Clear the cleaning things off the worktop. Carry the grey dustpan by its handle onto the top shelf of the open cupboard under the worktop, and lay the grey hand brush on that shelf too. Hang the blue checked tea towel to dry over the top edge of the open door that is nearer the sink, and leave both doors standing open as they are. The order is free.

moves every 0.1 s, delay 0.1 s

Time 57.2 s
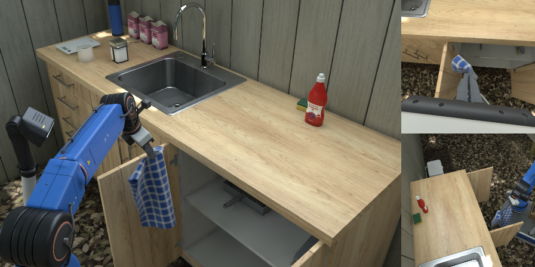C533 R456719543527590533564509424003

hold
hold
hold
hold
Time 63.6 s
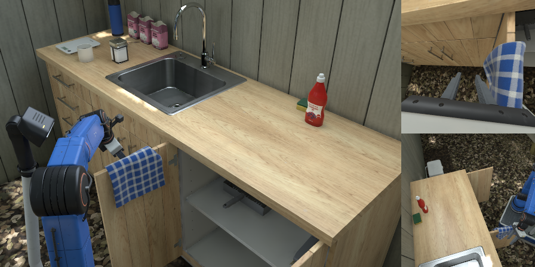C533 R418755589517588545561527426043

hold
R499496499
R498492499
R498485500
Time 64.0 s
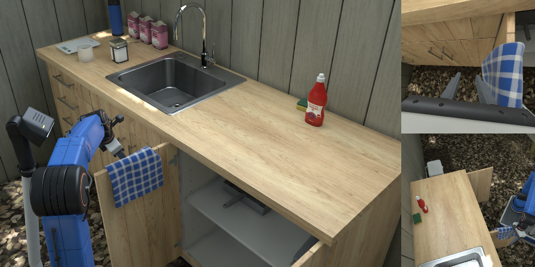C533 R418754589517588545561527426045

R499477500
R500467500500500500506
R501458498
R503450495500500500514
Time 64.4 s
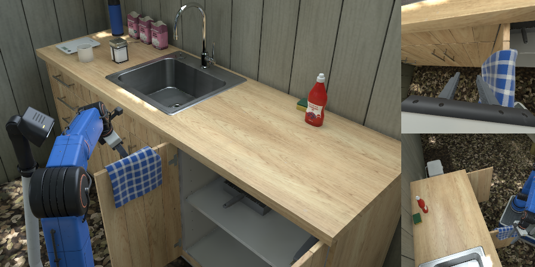C533 R418743589517588545561527426051

R505446492
R509445488501500500521
R512446485
R514449482500500499523
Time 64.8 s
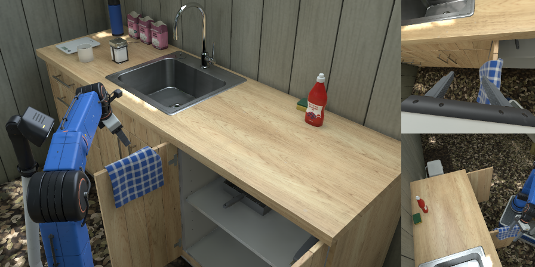C533 R421722585517587546561527426086

R514453481
R514459482500500500514
R513467484500500500500
R509476488500500500505
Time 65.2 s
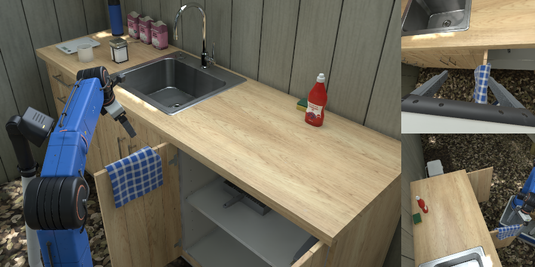C533 R427706578516587546561527426123

R505483492
R503490495
hold
hold
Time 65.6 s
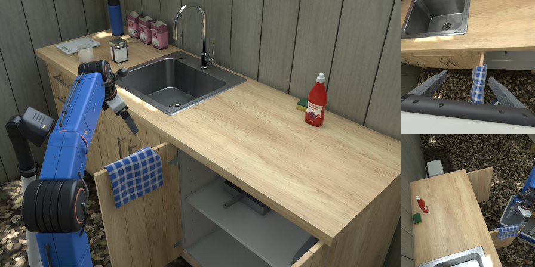C533 R429701575516587546561527426128

hold
hold
hold
hold
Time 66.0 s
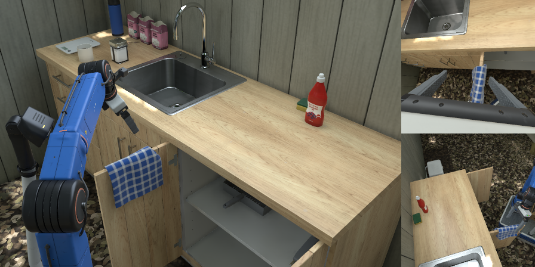C533 R429701575517587546561527426128

hold
hold
hold
hold
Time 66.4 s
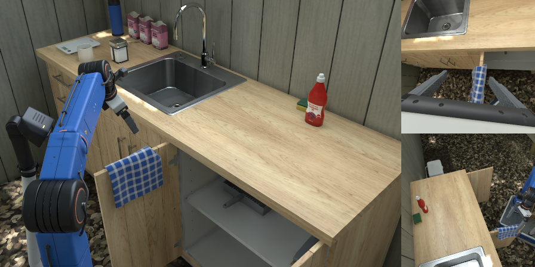C533 R429701575517587546561527426128

hold
hold
hold
hold
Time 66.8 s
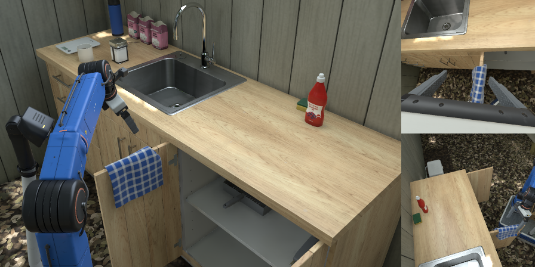C533 R429701575517587546561527426128

hold
hold
hold
hold
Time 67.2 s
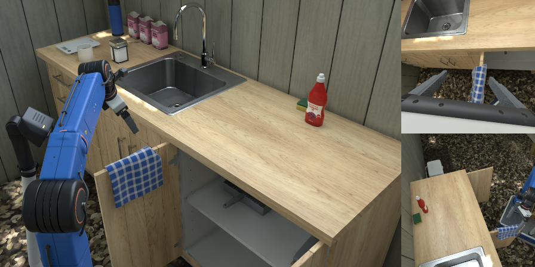C533 R429701575517587546561527426128

done
